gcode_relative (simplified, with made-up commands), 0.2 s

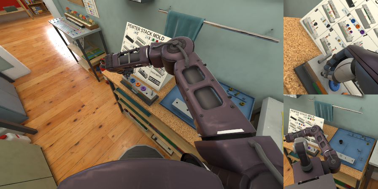R 570 78 80, 4 -2 -100, 90 -43 4, 1, tips 13 33 105, 20 47 106, 5 48 105, -9 35 49, -18 35 44. Base. Camera 123 -3 509, 57 -2 -82, -3 -100 0

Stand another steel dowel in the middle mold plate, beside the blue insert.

G91 G1 X0.0 Y-0.2 Z-3.0 A0.0 B0.0 C0.0 S0.0
